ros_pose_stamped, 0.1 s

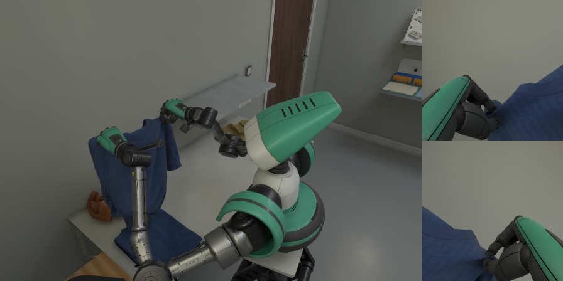R 502 -53 619, 75 -6 -66, 66 -6 75, 0, tips 14 31 124, 18 44 123, 6 45 63, -10 43 56, -22 42 51. L 551 182 617, 71 -24 -66, -63 21 -75, 0, tips 14 -34 124, 17 -50 125, 6 -45 63, -10 -43 56, -22 -42 51. Base. Camera -174 787 1170, 40 -75 -53, -89 -46 -2
right_pose: {position: {x: 0.5022, y: -0.0532, z: 0.6189}, orientation: {x: 0.671, y: 0.617, z: 0.279, w: 0.302}}
right_gripper: {position: 0.0000}
right_thumb: {thumb_x: 0.0145, thumb_y: 0.0309, thumb_z: 0.1243}
right_index: {index_x: 0.0181, index_y: 0.0441, index_z: 0.1232}
right_middle: {middle_x: 0.0061, middle_y: 0.0448, middle_z: 0.0631}
right_ring: {ring_x: -0.0101, ring_y: 0.0426, ring_z: 0.0557}
right_little: {little_x: -0.0220, little_y: 0.0417, little_z: 0.0509}
left_pose: {position: {x: 0.5509, y: 0.1818, z: 0.6173}, orientation: {x: -0.534, y: 0.740, z: -0.334, w: 0.237}}
left_gripper: {position: 0.0000}
left_thumb: {thumb_x: 0.0141, thumb_y: -0.0340, thumb_z: 0.1245}
left_index: {index_x: 0.0167, index_y: -0.0504, index_z: 0.1253}
left_middle: {middle_x: 0.0064, middle_y: -0.0448, middle_z: 0.0629}
left_ring: {ring_x: -0.0100, ring_y: -0.0431, ring_z: 0.0558}
left_little: {little_x: -0.0218, little_y: -0.0416, little_z: 0.0510}
base: {forward: 0.0000, left: 0.0000, turn_left: 0.000}

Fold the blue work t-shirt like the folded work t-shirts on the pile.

right_pose: {position: {x: 0.5079, y: -0.0570, z: 0.6701}, orientation: {x: 0.661, y: 0.614, z: 0.296, w: 0.313}}
right_thumb: {thumb_x: 0.0174, thumb_y: 0.0531, thumb_z: 0.1169}
right_index: {index_x: 0.0211, index_y: 0.0269, index_z: 0.1146}
right_ring: {ring_x: -0.0105, ring_y: 0.0420, ring_z: 0.0562}
right_little: {little_x: -0.0216, little_y: 0.0417, little_z: 0.0509}
left_pose: {position: {x: 0.5574, y: 0.1780, z: 0.6689}, orientation: {x: -0.527, y: 0.731, z: -0.354, w: 0.251}}
left_gripper: {position: 0.0001}
left_thumb: {thumb_x: 0.0170, thumb_y: -0.0556, thumb_z: 0.1169}
left_index: {index_x: 0.0207, index_y: -0.0298, index_z: 0.1160}
left_middle: {middle_x: 0.0064, middle_y: -0.0443, middle_z: 0.0632}
left_ring: {ring_x: -0.0100, ring_y: -0.0428, ring_z: 0.0557}
left_little: {little_x: -0.0212, little_y: -0.0410, little_z: 0.0515}
